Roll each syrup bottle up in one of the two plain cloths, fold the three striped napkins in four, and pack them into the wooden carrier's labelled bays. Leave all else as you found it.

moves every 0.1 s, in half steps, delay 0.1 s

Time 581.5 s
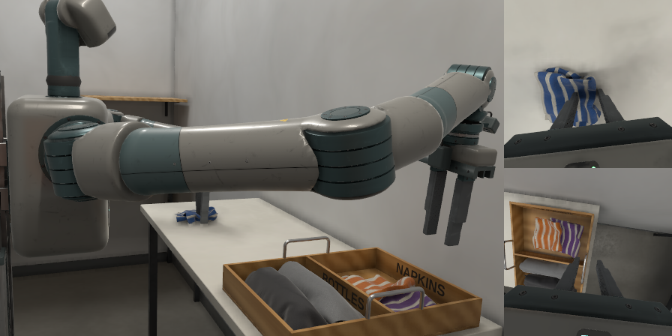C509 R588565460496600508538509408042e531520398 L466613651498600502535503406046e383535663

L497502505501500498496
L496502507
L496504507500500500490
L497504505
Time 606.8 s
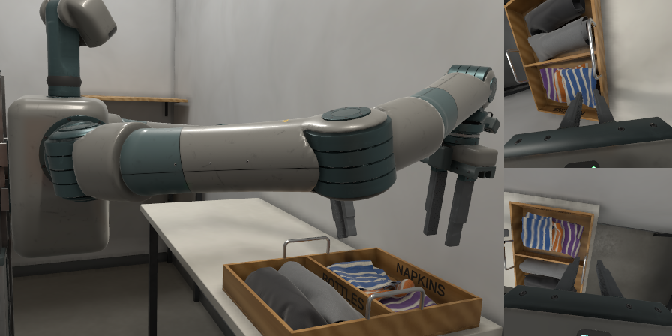C509 R588565460496600508538509408042e531520398 L564588534516591462464541584029e484541606

R496496499500500500509 L491482512504498501511
R495492497498500499516 L484462523505496503522
R492486492 L474440537509494506500
R490484489499500498508 L467430545513492507510
R489484489499500498500 L464432550514490510500e489438520
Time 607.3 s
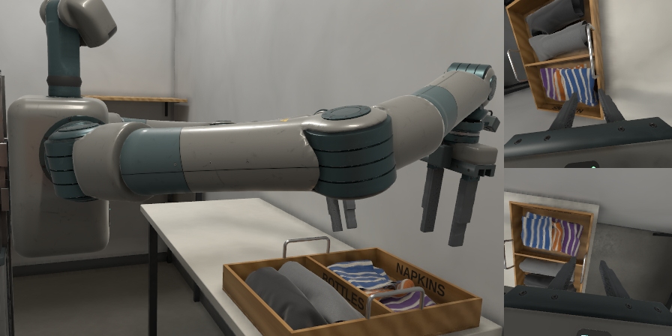C509 R588564459496600508538508408058e530519398 L562583538515593465462538584051e483537608

R489484487499500498507 L461440554514490510508
R487486486496500499500 L456454559512488509500
R483488485496500499507 L451466561511486507507
R479488484 L443472568511482507500
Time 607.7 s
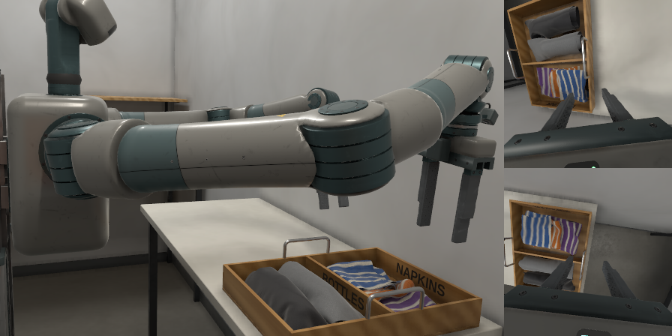C509 R586561456498600506539507408080e529518395 L555571548512596474454528584076e479527614

R478486482498500499507 L436474572511482507508
R475486477498500499500 L428476576510480509500
R473486476496500499507 L423478579510480509507e449476561
R471488476 L418480582512480509500e442474563
